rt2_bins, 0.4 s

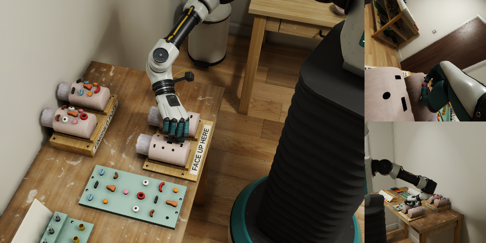R 368 -368 82, 48 25 -84, 26 87 41, 3, tips 17 34 106, 18 58 109, 6 44 67, -10 42 60, -21 40 54. Base. Camera 948 94 1107, -50 -38 -78, -61 79 1

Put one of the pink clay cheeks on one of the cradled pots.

0 128 128 128 128 128 128 231 128 124 128 128 133 128 128 128 128 128 128 128 128 128 128 128 128 128
